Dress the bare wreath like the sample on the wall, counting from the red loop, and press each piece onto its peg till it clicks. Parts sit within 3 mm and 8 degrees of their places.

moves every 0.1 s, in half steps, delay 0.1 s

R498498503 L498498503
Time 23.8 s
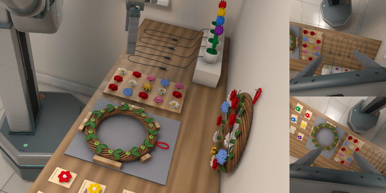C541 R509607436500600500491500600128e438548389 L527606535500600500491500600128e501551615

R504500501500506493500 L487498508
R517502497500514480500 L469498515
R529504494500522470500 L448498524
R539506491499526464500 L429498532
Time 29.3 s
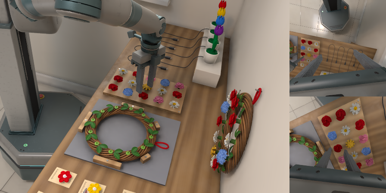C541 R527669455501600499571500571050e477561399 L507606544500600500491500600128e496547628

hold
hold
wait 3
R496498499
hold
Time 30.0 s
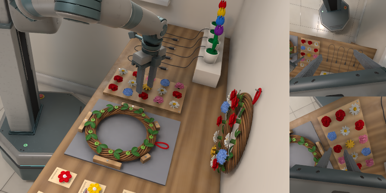C541 R527669455500600500571500571050e477562399 L507606544500600500491500600128e496547628

hold
hold
R499500502
R500516500
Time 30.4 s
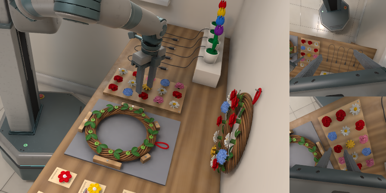C541 R527669455500600500571500571050e477562399 L507606544500600500491500600128e496547628

R501534498
R501546498
R500546500e522526504
R499536502
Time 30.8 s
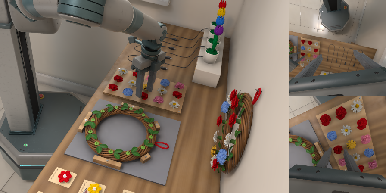C541 R527675455500600500571500571050e479563399 L507606544500600500491500600128e496547628

R496526502
hold
hold
hold
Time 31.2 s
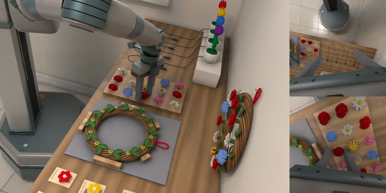C541 R527679455500600500571500571050e481566399 L507606544500600500491500600128e496547628

R499498502500500500474
R499498502
hold
hold
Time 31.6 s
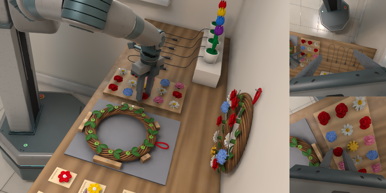C541 R527679455500600500571500571036e481566399 L507606544500600500491500600128e496547628

R499496502
R497482500
R497462500
R499434494
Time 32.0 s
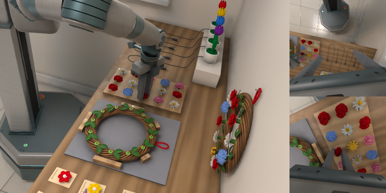C541 R527678455500600500571500571027e481566399 L507606544500600500491500600128e496547628

R502414484
R505414452
R510428418
R516454390e435530447
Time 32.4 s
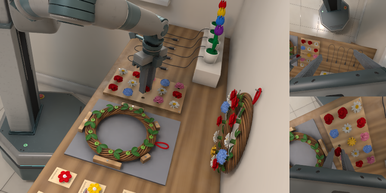C541 R528666450500600500571500571026e475562397 L507606545500600500491500600128e496547628

R521476374
R521492367
R519496365
R519498365
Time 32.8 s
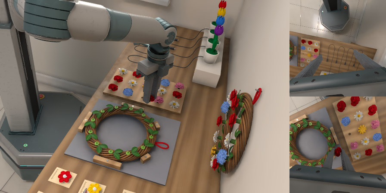C541 R532662427500600501571499571026e461570386 L507606544500600500491500600128e496547628

R521498367
R519498373
R517498381
R514498403
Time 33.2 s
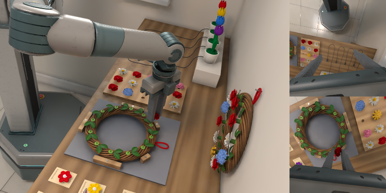C541 R536662406500600501571499571026e456575382 L507606544500600500491500600128e496547628

R510498428
R505496459
R501496481
hold
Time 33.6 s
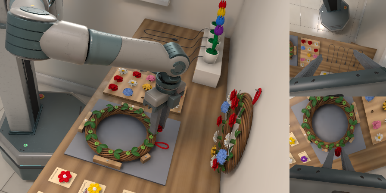C541 R537662397500600501571500571026e455577381 L507606544500600500491500600128e496547628

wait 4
R498496503
hold
hold
R487514515e498514496
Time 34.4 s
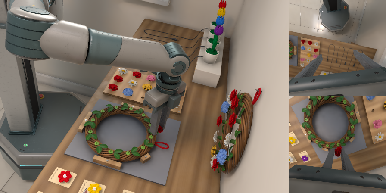C541 R537662396500600500571500571026e455576381 L507606544500600500491500600128e496547628

R476532522
R476542522
R485536514
R492528507
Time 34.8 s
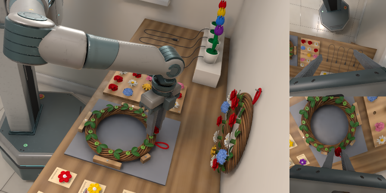C541 R535667399500600500571500571026e454579380 L507606544500600500491500600128e496547628

R498522503
hold
hold
R499502502
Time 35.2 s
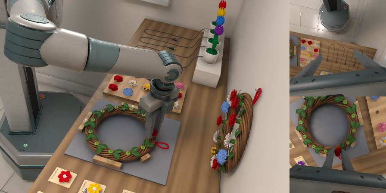C541 R534670399500600500571500571026e454580380 L507606544500600500491500600128e496547628

hold
hold
R499502502501500498524
hold
hold
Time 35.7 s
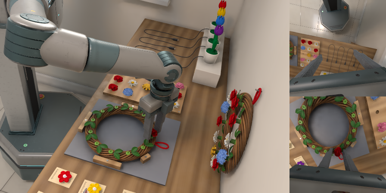C541 R534671399500600500571500571051e454580380 L507606544500600500491500600128e496547628

R496496502
R496484502
R496464502
R497454500
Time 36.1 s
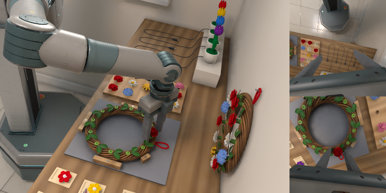C541 R534670399500600500571500571050e454581380 L507606544500600500491500600128e496547628

R499460502
R497474500
hold
hold
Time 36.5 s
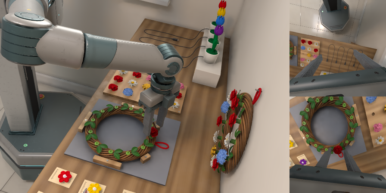C541 R534664399501600500571499571050e453579380 L507606544500600500491500600128e496547628

hold
R498496503499500502463
hold
hold
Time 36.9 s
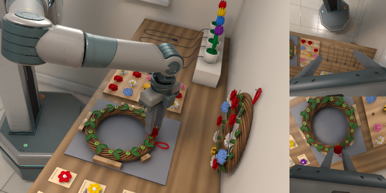C541 R534664399500600500571500571018e453579380 L507606544500600500491500600128e496547628

hold
R497502500
R497514500
R497524500
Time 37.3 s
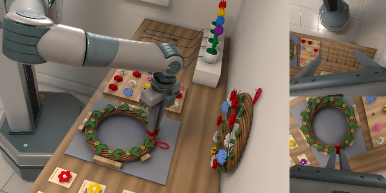C541 R534664399500600500571500571013e453579380 L507606544500600500491500600128e496547628

R497530500
R499526502
hold
hold
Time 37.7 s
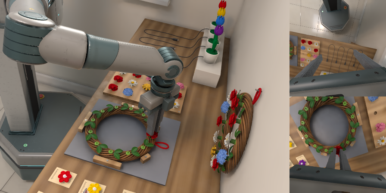C541 R534667399500600499571500571014e454579380 L506606544500600500491500600128e496547628

R496516502
hold
hold
R495494506501508498500
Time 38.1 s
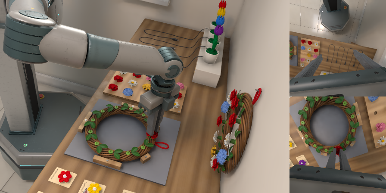C541 R534667399500600499571501571014e454579380 L506606544500600500491500600128e496547628

R488474516501516498536
R469468549501520498500e479504492
R449468584501522498500e479504492
R433480612500522500500e479502492
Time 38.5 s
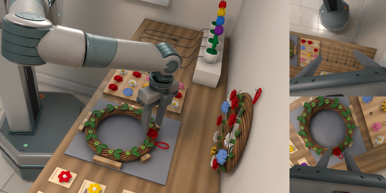C541 R532665403500600500576500565050e453579380 L507606544500600500491500600128e496547628

R425490623500522500500
R423498625500522500500
R422500626502524501500
R424500628502524501500
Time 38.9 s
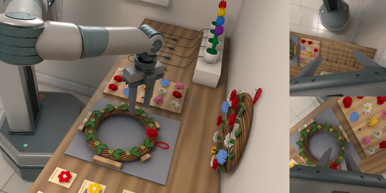C541 R521663423501600499584500555050e449579379 L507606544500600500491500600128e496547628

R423500629502524501500
R423504629502522501500e546452529
R422508626502522501500
R427516620502522501500
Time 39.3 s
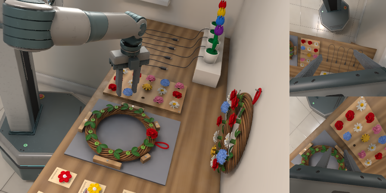C541 R508664444501600499590500543050e454572382 L507606544500600500491500600128e496547628

R435522609503522500500
R448522588503522500500
R459520566504522501500
R475514541503516502500
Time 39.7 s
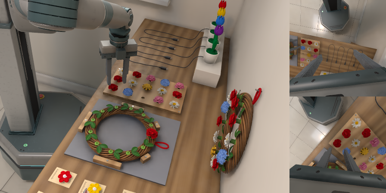C541 R498667460501600499595500531050e465564390 L507606544500600500491500600128e496547628

hold
hold
hold
R498498503
hold
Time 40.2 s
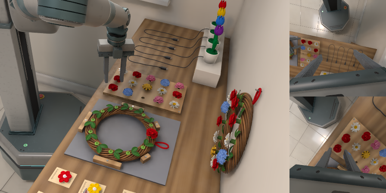C541 R496669464500600500597500526050e470562393 L507606544500600500491500600128e496547628

R497508500
R498526499
R497542498
R498548499
R497542500
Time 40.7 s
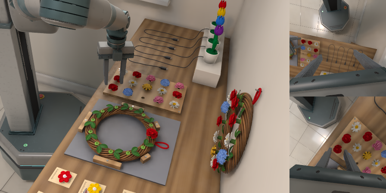C541 R496672463500600500597500526050e471564394 L507606544500600500491500600128e496547628

R499532502500500497500
R498520503
hold
hold
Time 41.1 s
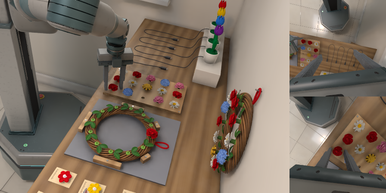C541 R496679463500600500597500526050e475567394 L507606544500600500491500600128e496547628

hold
R497498500500500500474
hold
hold
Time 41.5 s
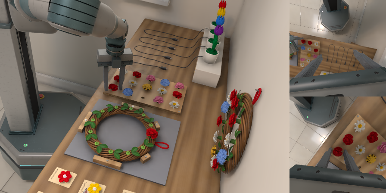C541 R496679463501600500597499526039e475567394 L507606544500600500491500600128e496547628

hold
R499488502
R499472502
R500448497
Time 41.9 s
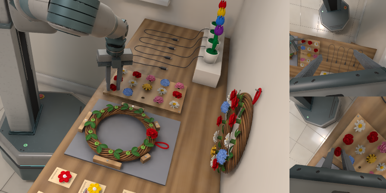C541 R496679463500600500597500526028e475567394 L507606544500600500491500600128e496547628

R503420490e450476483
R512412467
R524420433
R538444401
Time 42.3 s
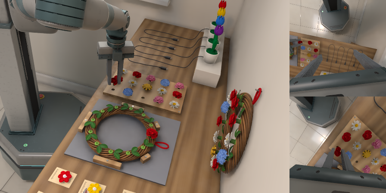C541 R497668461501600500597499526026e467564391 L507606544500600500491500600128e496547628

R545470381499500502500
R549486372
R551496366
R551498366e444584464
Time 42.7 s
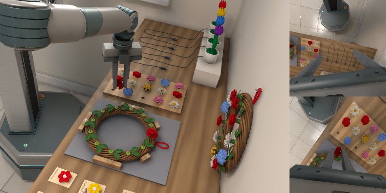C541 R504661444500600501597499526026e451573381 L507606544500600500491500600128e496547628

R550500363e456578472
R550500363e469564482
R550500363e481546489
R552498365e494526495
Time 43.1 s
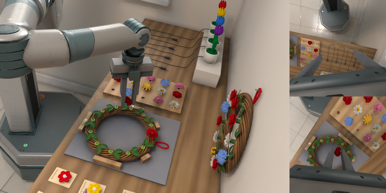C541 R514661419500600501596500526026e441590375 L507606544500600500491500600128e496547628

R552498365
R550498368
R546498373
R540498391
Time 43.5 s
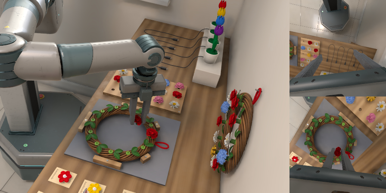C541 R522661401500600501596500526026e441591375 L507606544500600500491500600128e496547628

R531498414
R521496441
R511496468
hold
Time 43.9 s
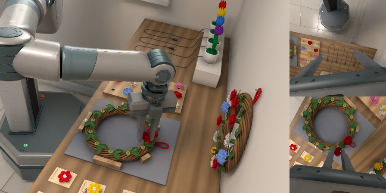C541 R528661385500600501596500526026e443587376 L507606544500600500491500600128e496547628

hold
R498498499
hold
R498500503
R493516517
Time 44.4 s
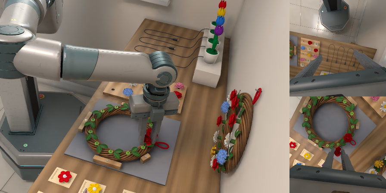C541 R529661383500600500597500526026e444586376 L507606544500600500491500600128e496547628

R488534531
R489542529
R491538518
R496528509
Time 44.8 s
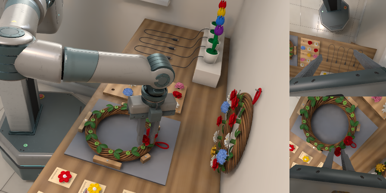C541 R528666387500600499597500526026e444587376 L507606544500600500491500600128e496547628

R498520503
R498512503
hold
hold
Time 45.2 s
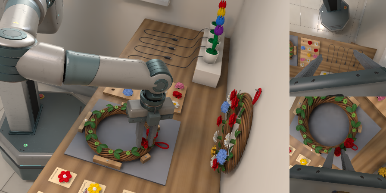C541 R528670387500600499597500526026e444588376 L507606544500600500491500600128e496547628

R497502500
hold
hold
R497502500502500501524
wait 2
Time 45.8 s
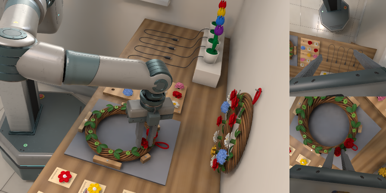C541 R527670387500600500597500526034e444588376 L507606544500600500491500600128e496547628

hold
R498482503
R498464503
R499454502
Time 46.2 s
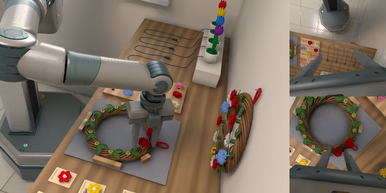C541 R527671387500600500597500526050e444588376 L507606544500600500491500600128e496547628

R497460500
R497474500
hold
hold
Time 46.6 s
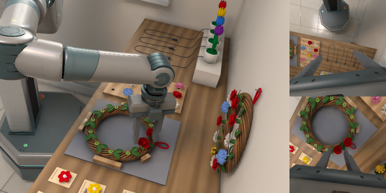C541 R528665387500600500597500526050e444587376 L507606544500600500491500600128e496547628

hold
R496496502498500499463
hold
hold
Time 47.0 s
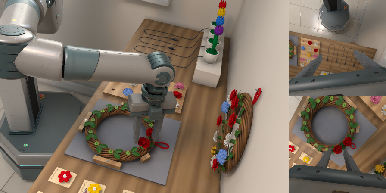C541 R528664387500600500597500526033e444586376 L507606544500600500491500600128e496547628

hold
R499504502
R499514502
R497524500
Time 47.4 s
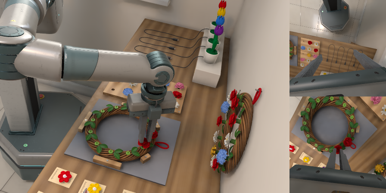C541 R528664387500600500596500526013e443587376 L507606544500600500491500600128e496547628

R497530500
R496526502
R497522500
hold
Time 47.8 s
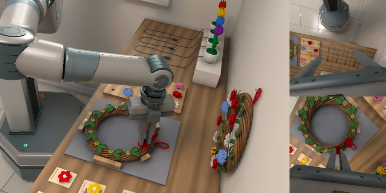C541 R528667388500600500596500526013e444587376 L506606545500600500491500600128e496547628

hold
hold
R498496503502486501500e498508499
R502476511502472501537
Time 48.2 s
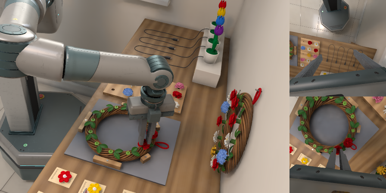C541 R528667388500600499596500526013e445586376 L506606545500600500491500600128e496547628

R518470543500460500500
R535468578500456497500
R549476605500454497500
R554490616500454500500
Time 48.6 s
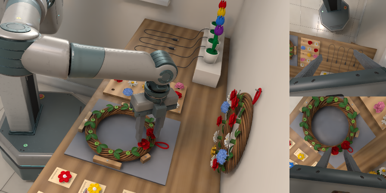C541 R532664395500600500589500546050e451579379 L507606544500600500491500600128e496547628

R559498620502454501500
R559502620502454501500
R557500621503454500500
R557500621501454498500
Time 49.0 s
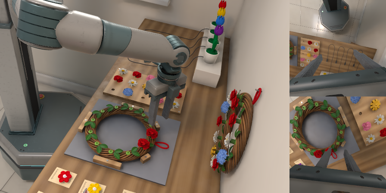C541 R541664414499600499574501568050e467569389 L507606544500600500491500600128e496547628

R557502621501454498500
R559508620501454498500e594488569
R554516612503454500500
R549522603503454500500
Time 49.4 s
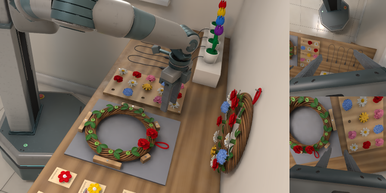C541 R550664431500600499556501583050e478565398 L507606544500600500491500600128e496547628

R537522582501454498500
R527518562501458498500
R516510536501470498500
R507504518
